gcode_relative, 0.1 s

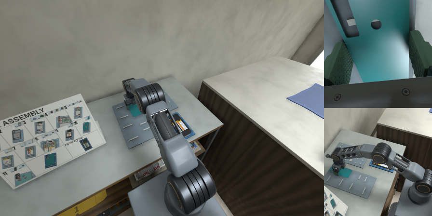R 672 -12 28, 10 0 -99, -1 -100 0, 77. Base. Head -29 47. Camera 10 128 691, 60 -33 -73, -48 -87 0

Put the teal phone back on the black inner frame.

G91 G1 X-1.8 Y-1.2 Z5.0 A0.0 B0.0 C0.0 S74.4
